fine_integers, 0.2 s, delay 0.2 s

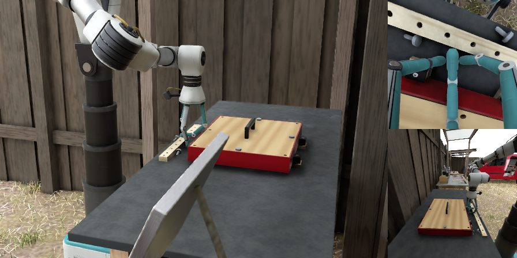R 375 -46 12, 0 0 -100, 14 99 0, 36, tips 0 -20 199, 17 10 200, 29 -17 160. Base. Camera 883 -1418 521, -33 90 -30, 94 34 0
37482,-4638,1208,-2126,-31325,39,3608,0,-1970,19934,1707,1013,19975,2932,-1675,15993,0,0,0

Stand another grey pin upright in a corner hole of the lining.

37537,-4621,1107,-2131,-31326,33,3013,0,-1570,19934,1265,741,19965,2925,-1662,15990,-3,-15,0
